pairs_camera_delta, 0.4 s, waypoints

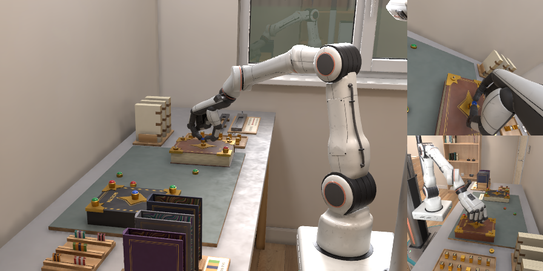R 0 19 1758, -5 94 33, -79 -24 57, 4, tips 25 47 155, 26 81 158, 9 64 88, -14 61 79, -31 59 72. Base. Camera 1423, 1 -95 -30

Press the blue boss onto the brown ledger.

position x=+0 y=+4 z=+1 rotation rx=-0.2 ry=-0.3 rz=+0.0 grip=-4 thumb thumb_x=+1 thumb_y=+8 thumb_z=-4 index index_x=+1 index_y=-8 index_z=-4 middle middle_x=+0 middle_y=+0 middle_z=+1 ring ring_x=+0 ring_y=+0 ring_z=+0 little little_x=+0 little_y=+0 little_z=+0 | base forward=+0 left=+0 turn_left=+0.0
